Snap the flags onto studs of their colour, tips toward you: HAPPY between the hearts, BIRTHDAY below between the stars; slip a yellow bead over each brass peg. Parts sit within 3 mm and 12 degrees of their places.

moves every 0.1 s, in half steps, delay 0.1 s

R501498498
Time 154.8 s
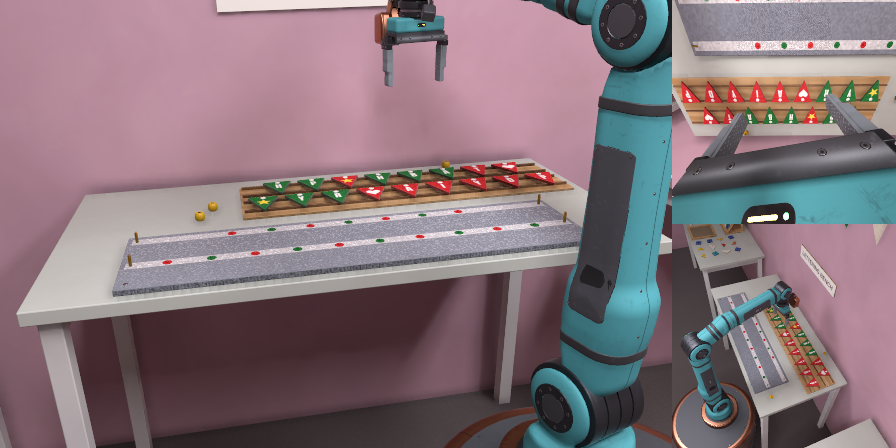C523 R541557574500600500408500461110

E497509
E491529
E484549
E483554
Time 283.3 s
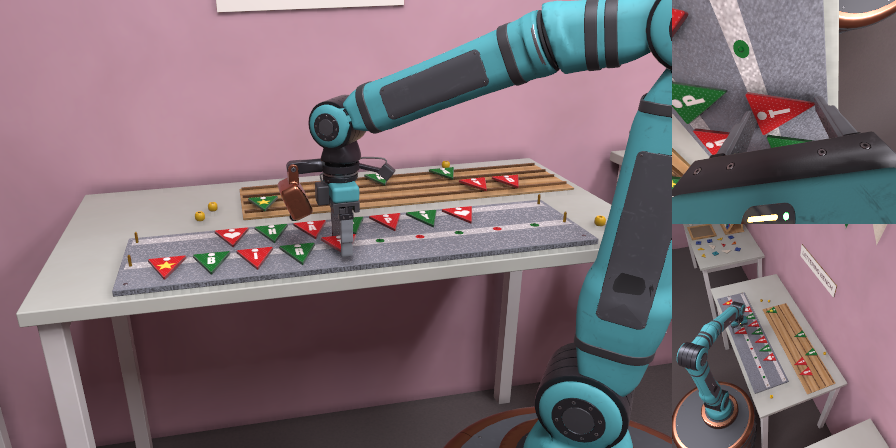C523 R500623511500600500517500401082

R502528498496500499500
R502522500
hold
R502508500498500500500
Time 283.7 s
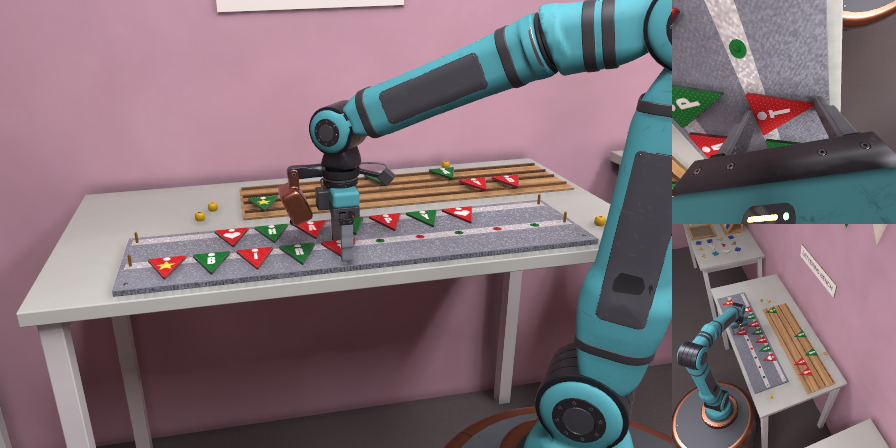C523 R501624511500600499517499401082

R502496500502500500500
R502494500
hold
hold
R502498498500500500500
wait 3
R502498498500500500511
hold
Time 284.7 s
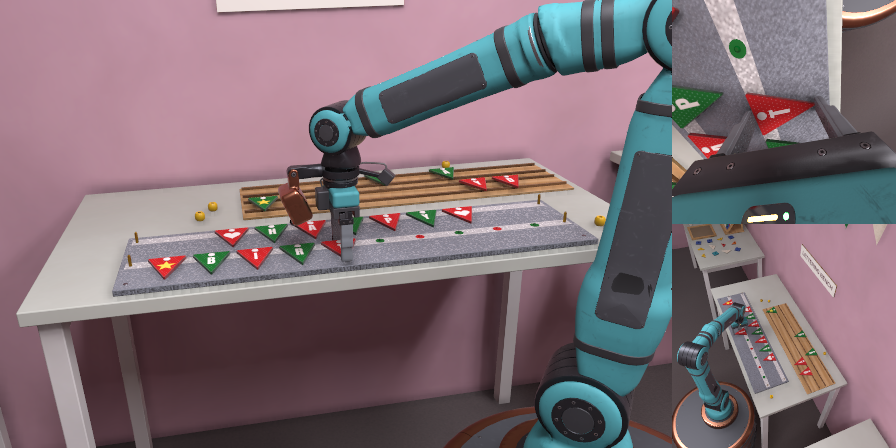C523 R501624511500600499517499401083

hold
hold
R502496500
R502480502502500500500
R503460507
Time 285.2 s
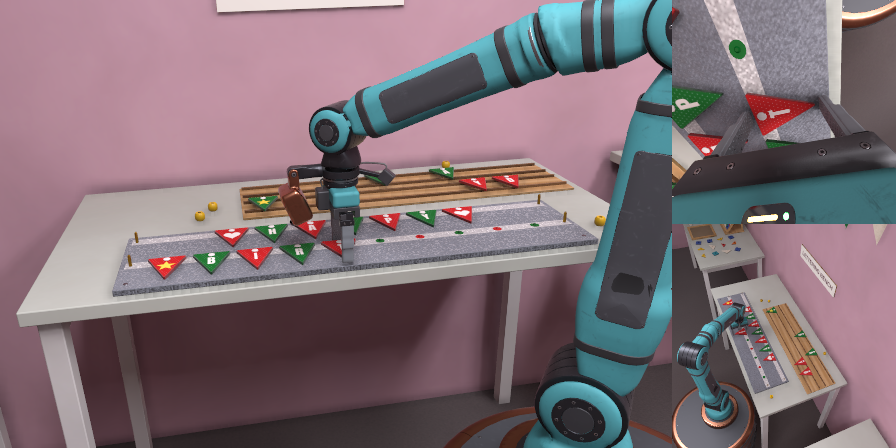C523 R501623511500600499517499401093

R509446532
R517444564
R526456598
R532474619
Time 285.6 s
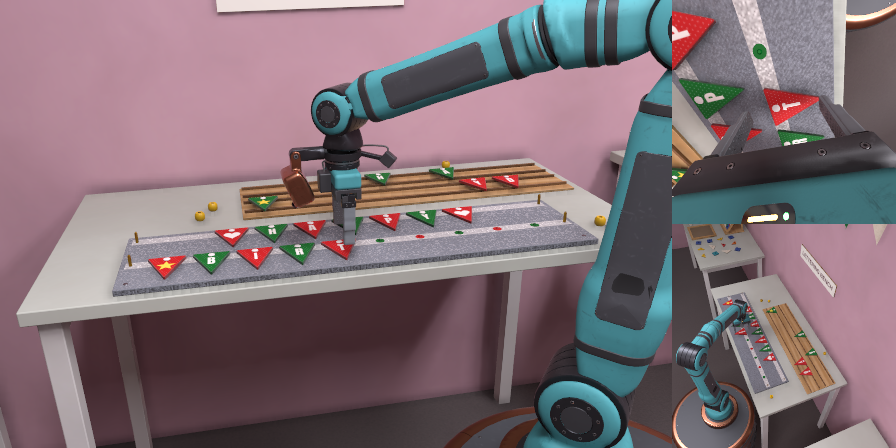C523 R502616517500600500517500402093

R536486632
R537494636502502498500
R537498636
R538498636
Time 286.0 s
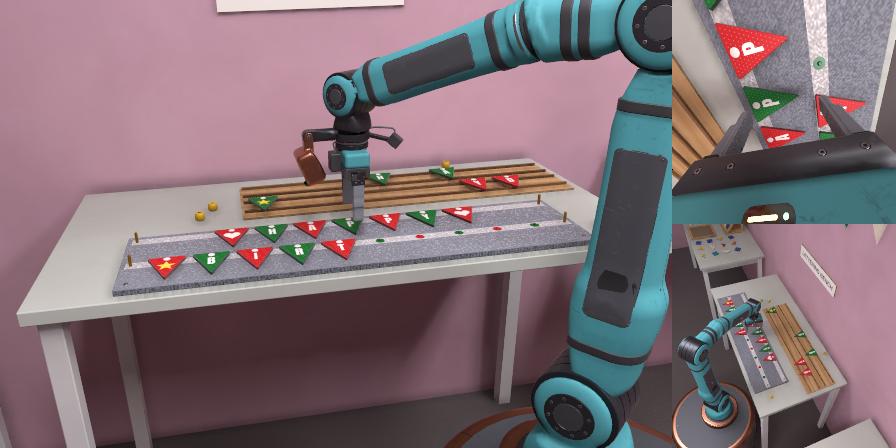C523 R507614538500600499517499401093

R538500636
R538498638
R538500638
R536500638502502500500
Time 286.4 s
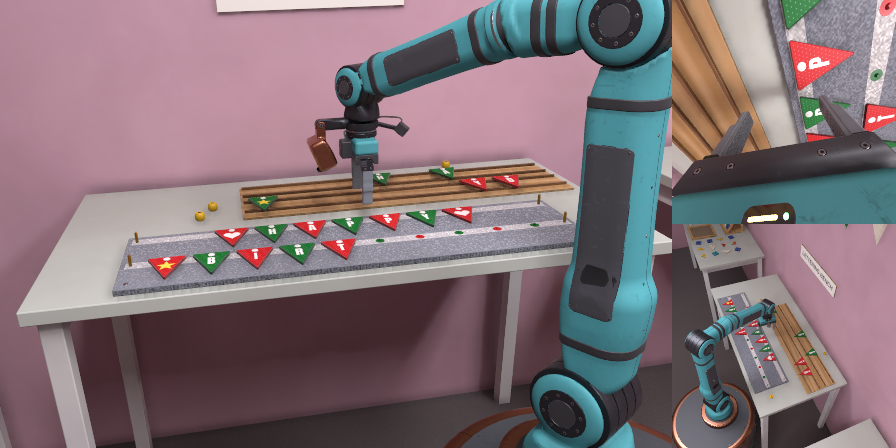C523 R513614561500600500516500401093

R536500638
R536498638
R537498637
R538498635
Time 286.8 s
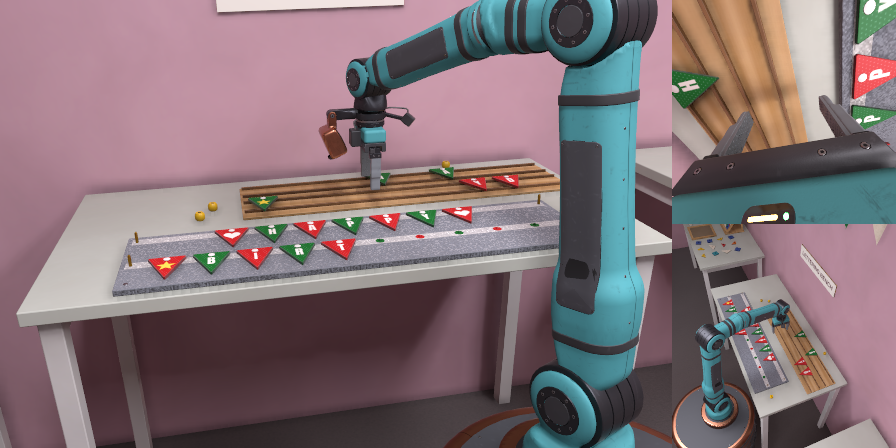C523 R520614586500600500515500401093

R536500635
R536502631500502498500
R531508614
R525512589
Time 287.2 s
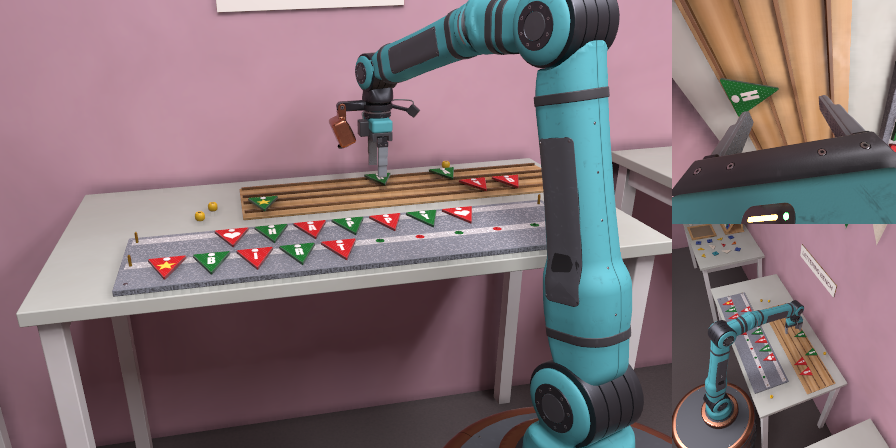C523 R525614606500600500515500401093

R516510555
R508506527502500500500
hold
hold
